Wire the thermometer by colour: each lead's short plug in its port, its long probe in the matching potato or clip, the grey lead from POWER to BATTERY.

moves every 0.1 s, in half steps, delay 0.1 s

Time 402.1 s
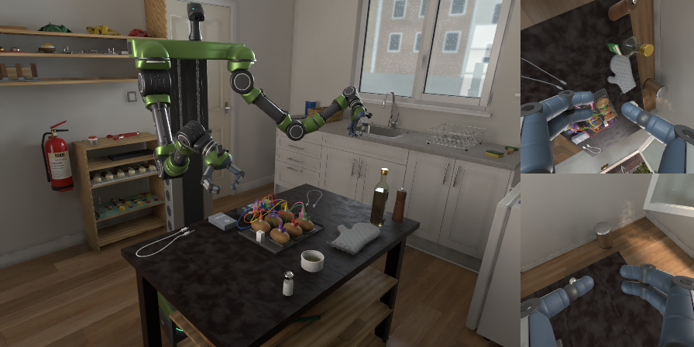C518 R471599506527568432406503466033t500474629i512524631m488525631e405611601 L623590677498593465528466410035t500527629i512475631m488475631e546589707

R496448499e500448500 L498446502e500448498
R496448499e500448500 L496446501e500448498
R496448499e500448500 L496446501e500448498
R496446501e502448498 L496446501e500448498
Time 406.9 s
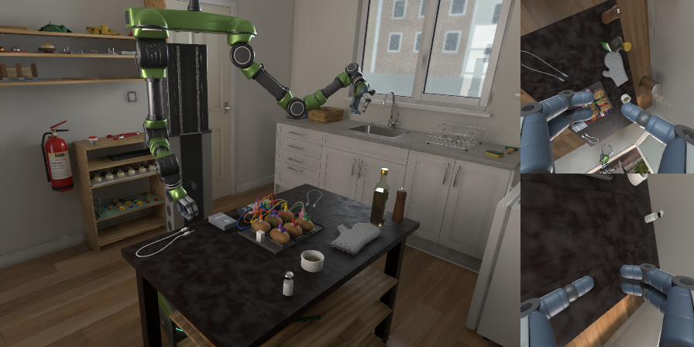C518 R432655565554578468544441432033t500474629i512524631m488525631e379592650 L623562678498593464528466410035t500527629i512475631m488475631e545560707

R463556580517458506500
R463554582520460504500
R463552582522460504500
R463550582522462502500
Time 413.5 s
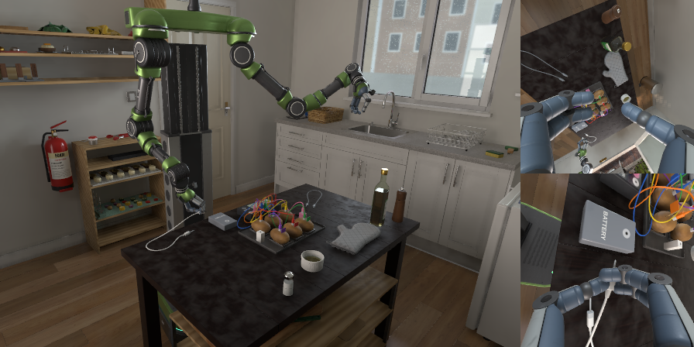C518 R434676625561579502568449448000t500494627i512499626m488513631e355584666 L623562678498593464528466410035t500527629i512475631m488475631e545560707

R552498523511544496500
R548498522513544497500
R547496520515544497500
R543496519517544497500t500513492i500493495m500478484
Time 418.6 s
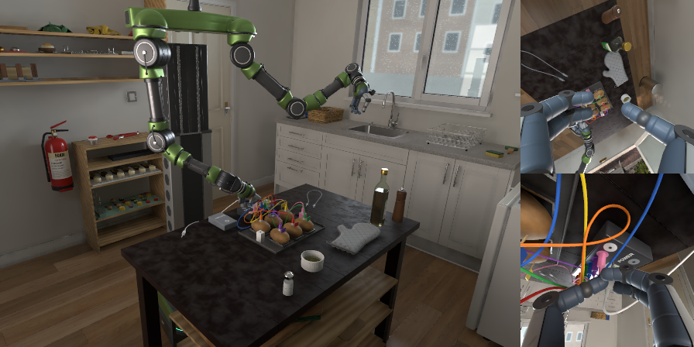C518 R491674651523578558403514519000t500493629i512501628m488513631e386592639 L623562678498593464528466410035t500527629i512475631m488475631e545561707

hold
R497506495
R496516491
R497524487t500504499m500485489
R497526487
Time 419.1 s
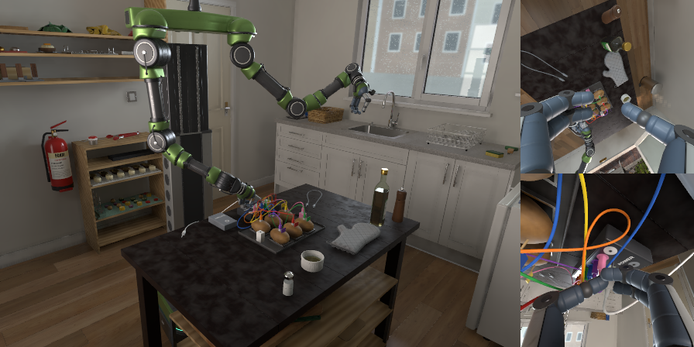C518 R491676650523578558403514519000t500493629i512501628m488513631e387592638 L623562678498593464528466410035t500527629i512475631m488475631e545561707

hold
R497508495
hold
hold
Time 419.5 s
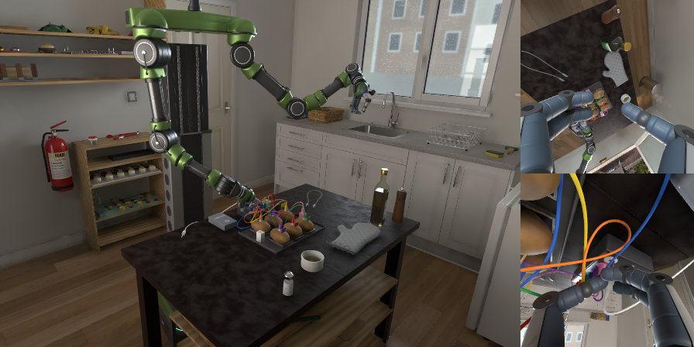C518 R491679648523578558403514519000t500492630i512501628m488513631e389592638 L623562677498593465528466410035t500527629i512475631m488475631e545561707

hold
hold
hold
R498500502
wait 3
R503500507508500489500
R506502511517500479500
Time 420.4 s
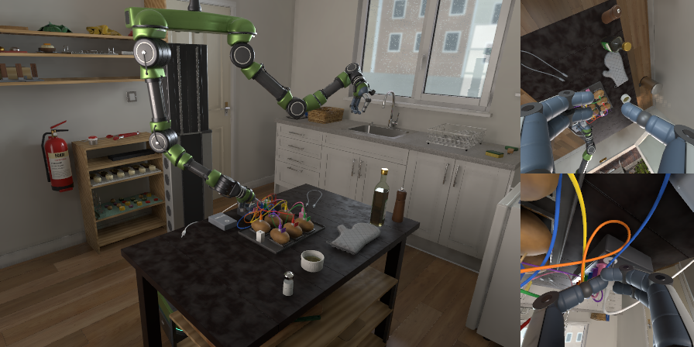C518 R491679649523578558403515519000t500492630i512501628m488513631e390592638 L623562678498593464528466410035t500527629i512475631m488475631e545561707

R508504512516500481500
R504504509509500488500
R503504507t500510493m500489495
R498506508
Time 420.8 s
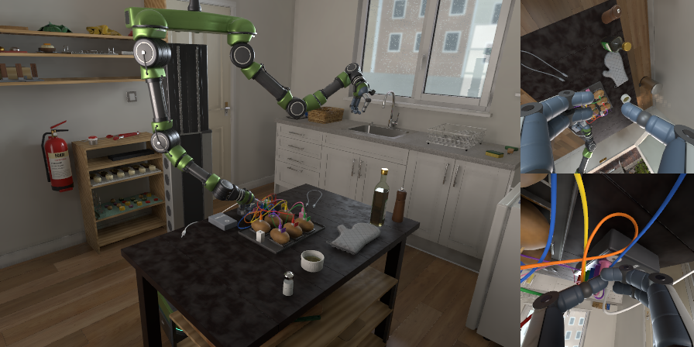C518 R492680650530571564405522520000t500492630i512501628m488513631e392592637 L623562678498593464528466410035t500527629i512475631m488475631e545561707

R499504506
R499504506
R498504502
R496506499
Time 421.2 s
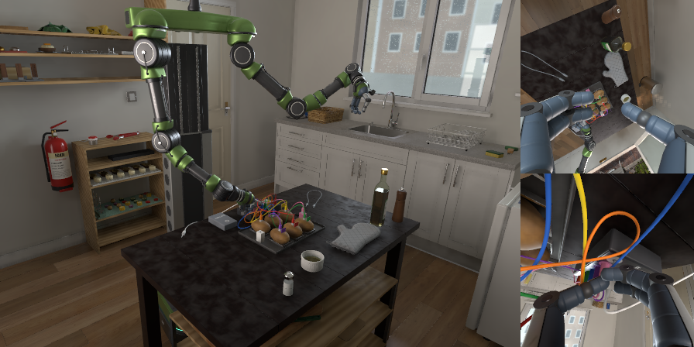C518 R492680651530570564405523520000t500494628i512501627m488514632e393592637 L623562678498593464528466410035t500527629i512475631m488475631e545561707

R495508497
R493510496i500497499m500487494
Rt500511493i500496498m500485493
R494506499t500512491i500494497m500484491
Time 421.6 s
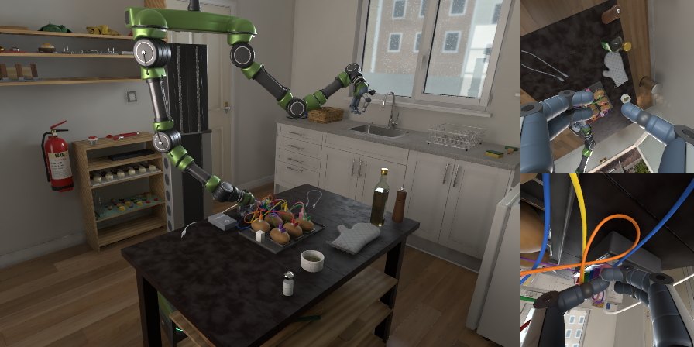C518 R492681651531570564405523521000t500494628i512501627m488514632e394592636 L623562678498593464528466410035t500527629i512475631m488475631e545561707

Rt500514489i500493496m500482490
Rt500516487i500492495m500481489
Rt500517486i500492494m500479488
hold
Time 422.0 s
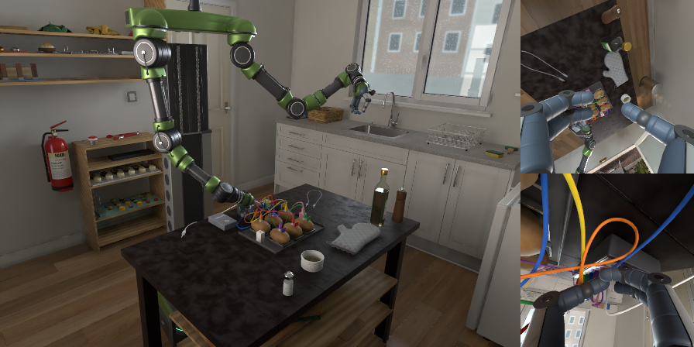C518 R492682651531570564405523520000t500494628i512499627m488514632e394592636 L623563678498593464528466410035t500527629i512475631m488475631e545561707

Rt500517486
R496502501t500518485i500492494m500478487
R496506501
R496512501t500519484
R494518501i500492494
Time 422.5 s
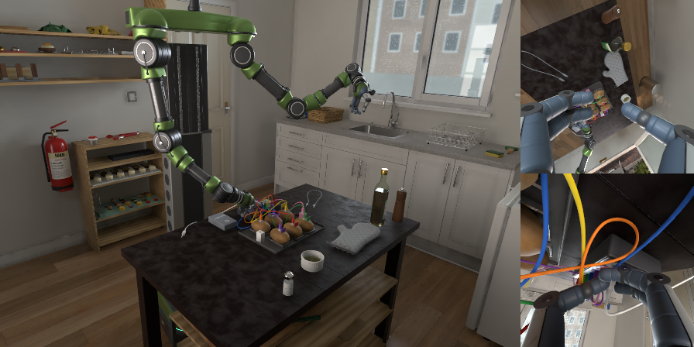C518 R492682651531570564405523520000t500494628i512498627m488514632e394592636 L623562678498593464528466410035t500527629i512475631m488475631e545561707

R494522501
R494524501
R494524501
R494520501
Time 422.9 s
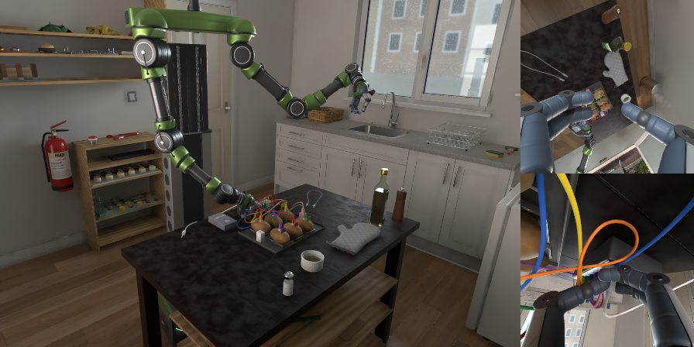C518 R492684651531570565405523520000t500495627i512498626m488514631e396591636 L623562678498593464528466410035t500527629i512475631m488475631e545560707

hold
hold
hold
R494508501500500500500
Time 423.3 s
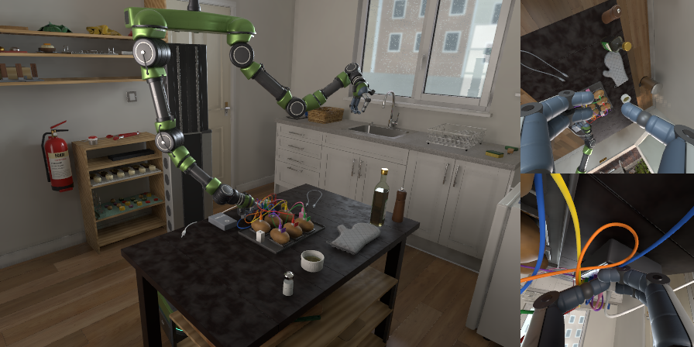C518 R493684651531570565405523520000t500495627i512498626m488514631e397591635 L623562678498593464528466410035t500527629i512475631m488475631e545560707

R496500501t500517486m500479488
Rt500511491i500499498m500484491
R498500502t500498499i500511503m500495497
Rt500487502i500516504m500503499
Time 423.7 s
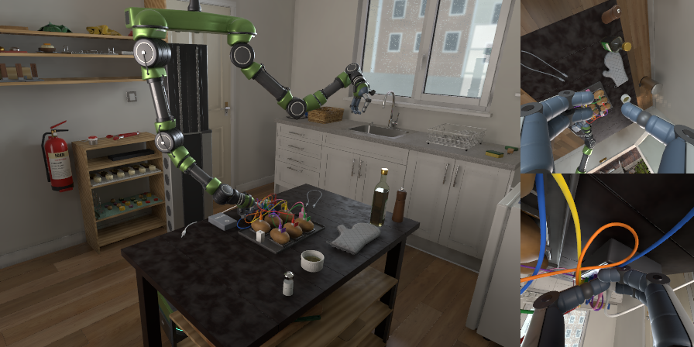C518 R493684650531570565405523520000t500495627i512498626m488514631e396591636 L623563677498593465528466410035t500527629i512475631m488475631e545561707

R498500502t500486503i500518504m500504499
Rt500485504i500520505m500505500
Rt500494502i500518505
Rt500499501i500518505m500502500
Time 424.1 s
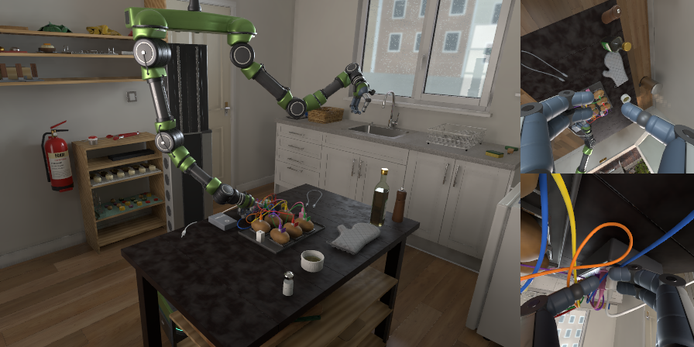C518 R493684650531570565405523520018t500480629i512511627m488518631e397591635 L623562678498593464528466410035t500527629i512475631m488475631e545561707

R492500500t500497500i500521505m500505500
R486492497t500494499i500526504m500508499
R482482490t500494500i500526504m500508499
R476468479i500523503
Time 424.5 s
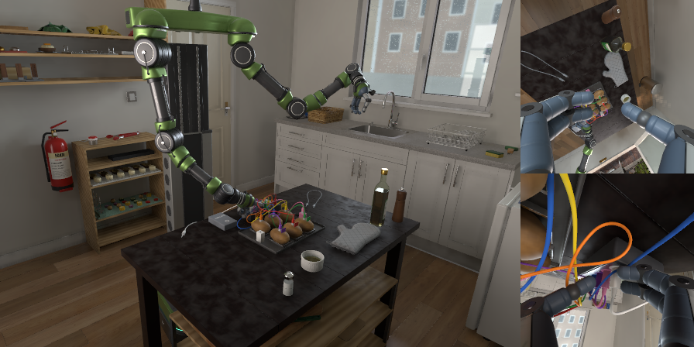C518 R493683650531570565405523520031t500476629i512524629m488525630e396591636 L623562678498593464528466410035t500527629i512475631m488475631e545561707

R474452468500500498500t500499500m500500501
R470428455i500495500m500498501
R462412445i500486500
R456402438494500501500i500485499m500498500
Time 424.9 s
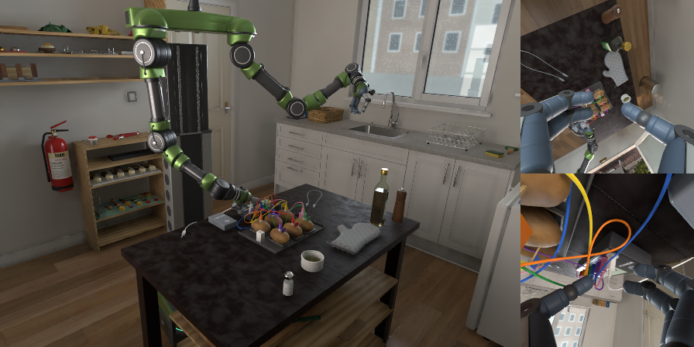C518 R488674644531570565405524520041t500474630i512538632m488527631e388592638 L623562678498593464528466410035t500527629i512475631m488475631e545561707

R452404435487498501500
R446426427475496501500
R439454420467494503500
R434480415461492502500i500499500
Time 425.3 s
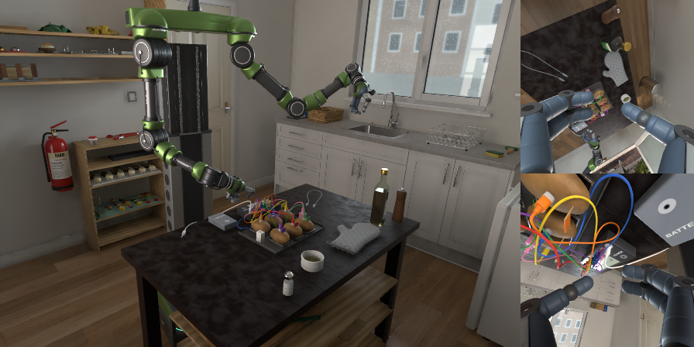C518 R479658630530578556405525516034t500474629i512526631m488525631e375592644 L623562678498593464528466410035t500527629i512475631m488475631e545560707

R434494413458492504500
R434502413456492503500
R432504412456492503500
R432502412456492503500
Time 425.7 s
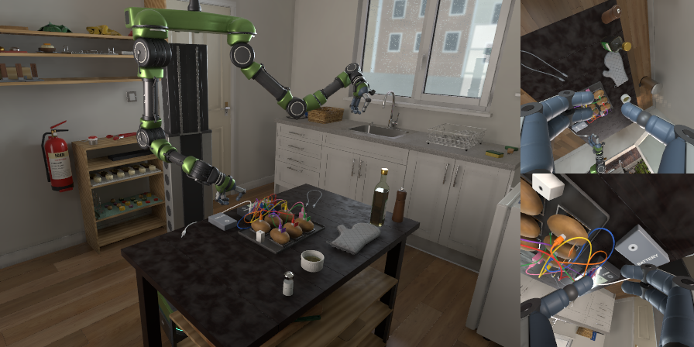C518 R467658614526590536404526505034t500474629i512525631m488525631e372591649 L623562677498593464528466410035t500527629i512475631m488475631e545560707

R432502412456492503500
R434502413456492503500
R432502412457492501500
R432502412457492501500
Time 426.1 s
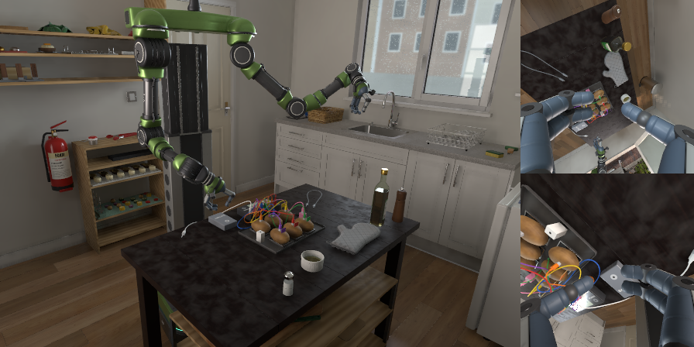C518 R457658599524596515403525495034t500474629i512525631m488525631e371591653 L623562678498593464528466410035t500527629i512475631m488475631e545560707

R434502413456492503500
R434504415456492503500
R434502415456492503500
R432502412456492503500
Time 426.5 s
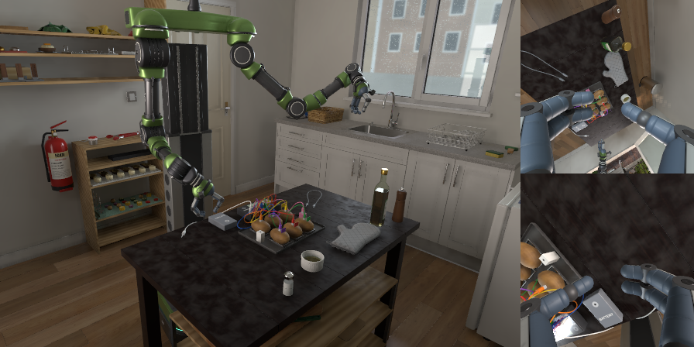C518 R445659581523597488404521482034t500474629i512525631m488525631e372590658 L623562678498593464528466410035t500527629i512475631m488475631e545560707

R434502415458494504500
R442502427463494503500
R453500441471496502500
R470500465481498502500
